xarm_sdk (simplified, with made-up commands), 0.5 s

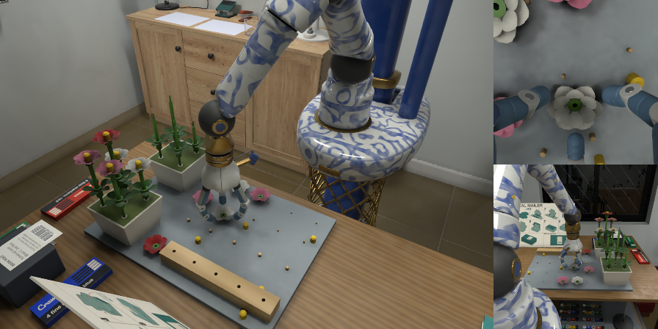R 472 -129 821, -1 0 -100, 79 62 0, 55, tips 0 -35 147, 31 18 147, -31 18 147. Base. Camera 968 263 1426, -67 -44 -60, -54 84 -1
arm.set_servo_cartesian([472.2, -129.2, 820.7, -179.8, -0.3, 128.3])
arm.set_gripper_position(329)
arm.move_thumb(0.0, -35.0, 146.8)
arm.move_index(31.3, 18.2, 146.8)
arm.move_middle(-30.5, 17.6, 146.8)
base.move(0.0, 0.0, 0.0)

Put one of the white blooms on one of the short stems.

arm.set_servo_cartesian([471.5, -129.7, 815.5, -179.9, -0.2, 128.2])
arm.set_gripper_position(176)
arm.move_thumb(0.0, -29.6, 146.9)
arm.move_index(22.0, 12.8, 146.8)
arm.move_middle(-25.3, 15.2, 146.9)
